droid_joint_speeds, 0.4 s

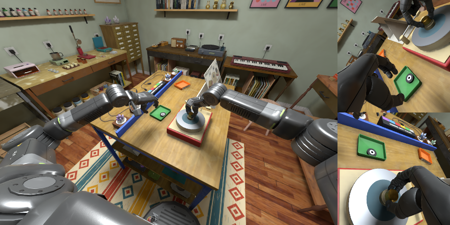R joints 87 13 -91 76 73 -53 25, 542 70 133, 0 0 -100, 72 69 0, 21, tips 15 30 124, 24 66 125, 6 66 125, -10 40 59, -21 39 53. L joints 35 65 -30 118 56 -56 9, 477 292 163, 31 5 -95, -83 50 -25, 44, tips 15 -17 124, 24 -77 125, 6 -76 125, -10 -40 66, -21 -39 60. Torso joints 329. Base. Camera 58 31 578, 69 25 -68, 34 -94 0

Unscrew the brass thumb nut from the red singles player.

[-0.18, -0.24, 0.44, -0.82, 1.07, -0.47, -2.48, 0.94, 0.000, 0.000, 0.000, 0.000, 0.000, 0.000, 0.000, 0.000, 0.000, 0.000, 0.000, 0.000, -0.001, 0.003, -0.005, 0.00, 0.00, 0.00, 0.00, 0.00, 0.00, 0.00, 0.54, 0.000, 0.000, 0.000, 0.000, 0.000, 0.000, 0.000, 0.000, 0.000, 0.000, 0.000, 0.000, 0.000, 0.000, 0.000, 0.000, 0.000, 0.000, 0.000]
